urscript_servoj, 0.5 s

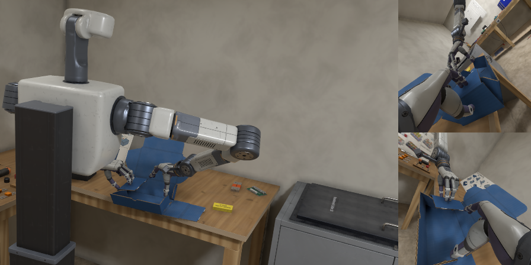R joints 70 70 -111 118 39 0 28, 434 -169 955, 17 34 -93, 55 74 37, 96, tips 15 -12 123, 24 104 125, 7 106 126, -10 41 66, -21 39 60. L joints 76 37 -126 103 65 19 -12, 434 -7 924, 23 -51 -83, -1 85 -53, 51, tips 15 -13 124, 24 -78 126, 6 -80 125, -10 -40 66, -22 -39 60. Torso joints 820. Base. Camera -1101 -705 1630, 94 24 -26, 27 -96 10
servoj([1.2211, 1.2198, -1.9411, 2.0538, 0.6739, -0.0025, 0.4842]) # right
rq_move(0) # right
set_thumb([0.015, -0.012, 0.123]) # right
set_index([0.024, 0.104, 0.125]) # right
set_middle([0.007, 0.106, 0.126]) # right
set_ring([-0.010, 0.041, 0.066]) # right
set_little([-0.021, 0.039, 0.060]) # right
servoj([1.3279, 0.6516, -2.1995, 1.7994, 1.1301, 0.3254, -0.2151]) # left
rq_move(120) # left
set_thumb([0.015, -0.013, 0.124]) # left
set_index([0.024, -0.078, 0.126]) # left
set_middle([0.006, -0.080, 0.125]) # left
set_ring([-0.010, -0.040, 0.066]) # left
set_little([-0.022, -0.039, 0.060]) # left
set_torso([0.820])
set_base([0.000, 0.000, 0.0000])

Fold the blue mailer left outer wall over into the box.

servoj([1.1390, 1.2692, -1.9809, 1.9133, 0.7780, 0.5120, 0.6650]) # right
set_index([0.024, 0.106, 0.124]) # right
servoj([1.3229, 0.6495, -2.2011, 1.7939, 1.1297, 0.3225, -0.2180]) # left
rq_move(126) # left
set_thumb([0.015, -0.013, 0.125]) # left
set_index([0.023, -0.074, 0.125]) # left
set_middle([0.006, -0.081, 0.125]) # left
set_little([-0.021, -0.039, 0.060]) # left
